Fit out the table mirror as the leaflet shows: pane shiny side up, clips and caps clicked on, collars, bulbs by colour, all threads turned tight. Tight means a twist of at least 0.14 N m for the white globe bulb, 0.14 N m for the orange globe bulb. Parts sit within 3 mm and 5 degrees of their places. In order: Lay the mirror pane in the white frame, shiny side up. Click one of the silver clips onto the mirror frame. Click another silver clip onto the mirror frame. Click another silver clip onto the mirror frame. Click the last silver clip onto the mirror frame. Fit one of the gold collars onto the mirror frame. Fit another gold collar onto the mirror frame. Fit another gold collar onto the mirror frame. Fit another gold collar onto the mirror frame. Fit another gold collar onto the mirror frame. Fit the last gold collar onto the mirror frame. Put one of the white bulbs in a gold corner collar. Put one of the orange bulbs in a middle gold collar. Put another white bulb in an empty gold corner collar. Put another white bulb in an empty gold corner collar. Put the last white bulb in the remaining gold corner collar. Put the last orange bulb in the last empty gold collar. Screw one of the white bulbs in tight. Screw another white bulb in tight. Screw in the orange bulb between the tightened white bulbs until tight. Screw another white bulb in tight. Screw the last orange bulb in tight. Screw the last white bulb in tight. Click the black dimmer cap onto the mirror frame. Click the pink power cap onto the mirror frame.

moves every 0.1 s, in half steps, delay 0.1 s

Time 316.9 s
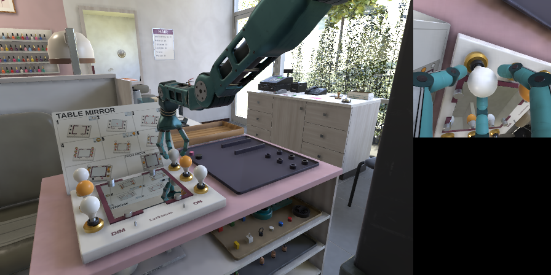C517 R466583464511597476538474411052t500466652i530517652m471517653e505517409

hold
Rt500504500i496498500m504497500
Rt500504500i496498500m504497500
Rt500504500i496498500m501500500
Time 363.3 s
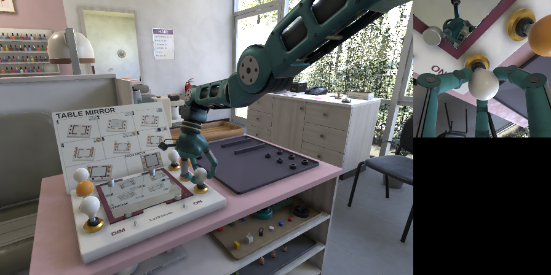C517 R493585421521596516576474560036t500476652i524514652m476514652e530505370

R497494505502600501500i489490494m514488492
R498494503502572501500i489490494m514487492
R499496502502540501500i490490495m515487492
Ri489489495m515487492
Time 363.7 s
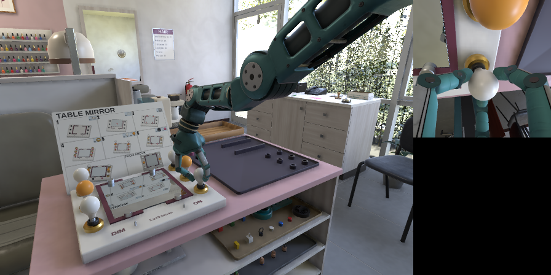C517 R493585422526597501596474504036t500476651i524514651m476514653e530507369

Ri489489495m515486492
R498496499500502500500i490490495m515486492
Ri490490495m515486492
Ri490489495m514486492
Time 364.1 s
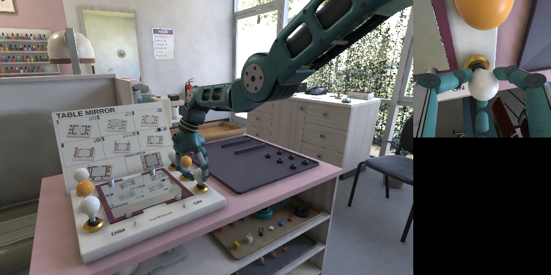C517 R493585422526597500597474501036t500476651i523513652m476514653e530507369

Rt500509497i492492496m511490494
Rt500503499i497497499m504496498
R500494500501500498500t500499500i501500500m499500500
R500494500501496498500t500499500i501501500
R500496500500490500500t500498500i502501500m499501500
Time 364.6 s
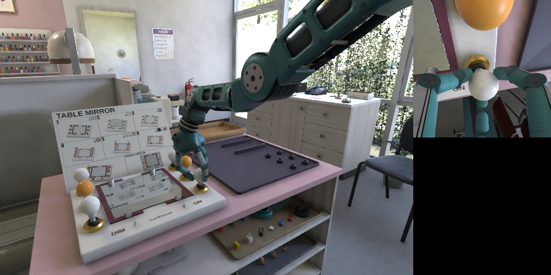C517 R492585422526597500597474501039t500475652i524514652m474515653e530507369

R499498497500472500500t500498500i502501500
R502500497500450500500t500494500i505503500m496502499
R503500495500420500500t500488500i509505500m491505499
R503502495498396499500t500484500i513507500m486508498
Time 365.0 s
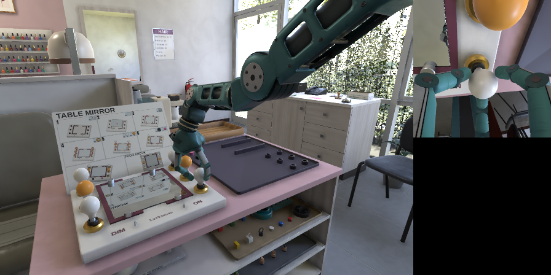C517 R492584422525597508593474526047t500470652i528516652m471517653e530507369

R503500495498382499500i509505500m491505499
R502500497500382500500m496503500
R505500496500382500500
R507498497498380499500
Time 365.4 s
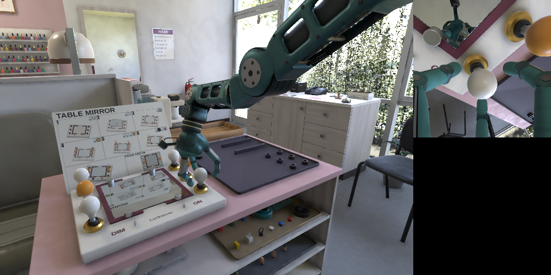C517 R493585421512596524545474585073t500456652i538522652m461523652e529504371

R505498499498380499500
R504498500498380499500
R504492500500382500500
R505482499500380500500
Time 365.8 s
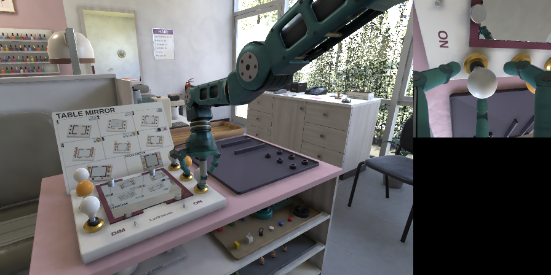C517 R493584422490597524465474590073t500456652i538522652m461523652e528502372

R511474497501380498500
R512462500501382498500
R514452504501382498500
R514448508500380500500
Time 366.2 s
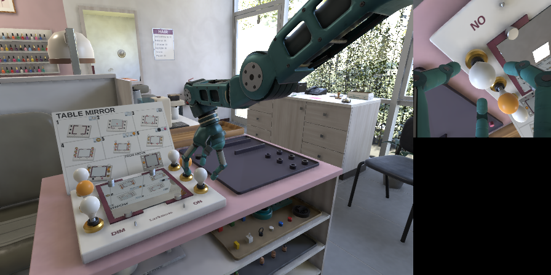C517 R495578421475596509410473534073t500456652i538522652m461523652e531508368

R509466512500380500500
R500488516501382498500
R492500516501382498500
R489500514501384498500
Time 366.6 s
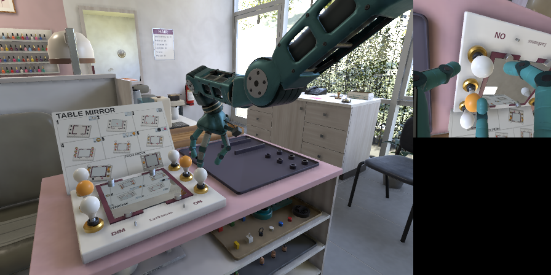C517 R496572423477596488415474455073t500456652i538522652m461523652e531508368

R489500510500404500500
R496500507500428500500
R523498512502454501500
R556496520504470500500
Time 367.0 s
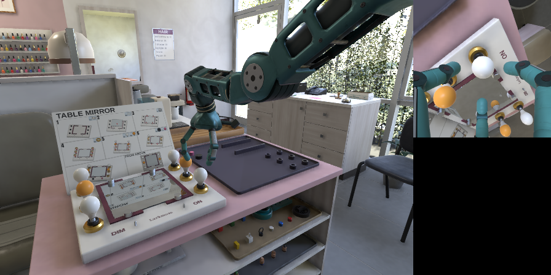C517 R495572425489596476458474413073t500456652i538522652m461523652e532508369

R587496527503476499500
R603492534503474499500
R611492537503472499500
R611494537503470499500
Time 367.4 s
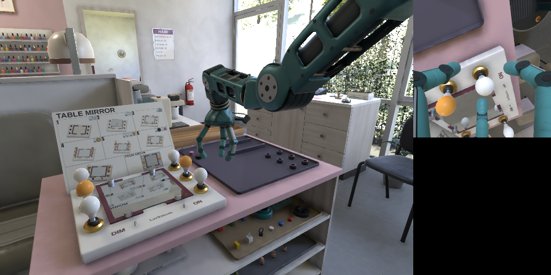C517 R513571431494597477474476406073t500456652i538522652m461523652e543514369

R609494536503470499500
R605494535504472500500
R586494528504476500500
R565496521503482499500
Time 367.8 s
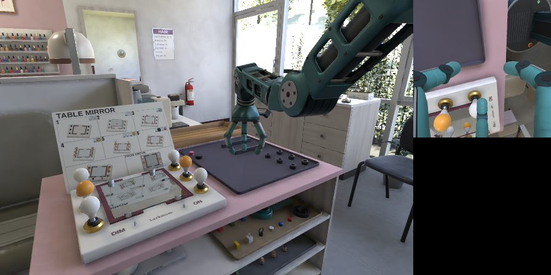C517 R535569439498598478494478403073t500456652i538522652m461523652e553516371

R534498509501490498500
hold
R500500500
hold
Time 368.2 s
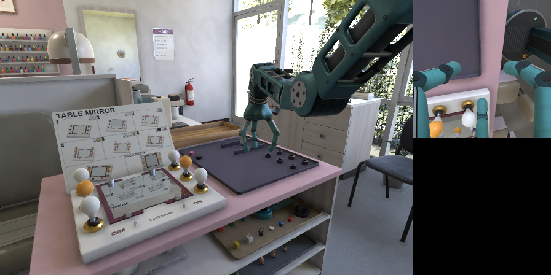C517 R542569441500598479500479402073t500456652i538522652m461523652e555516371

B501500500
B509500500
B524500500
B540500500
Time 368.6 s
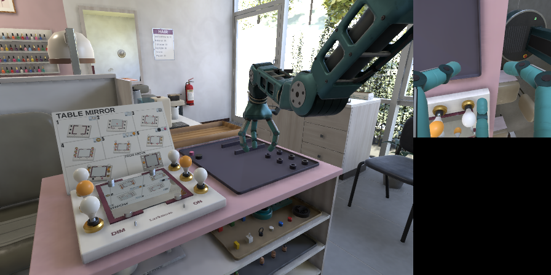C517 R541568442500598480500480402073t500456652i538522652m461523652e553516375

B551500501
B555500501
B551500500
R501498498 B539500500
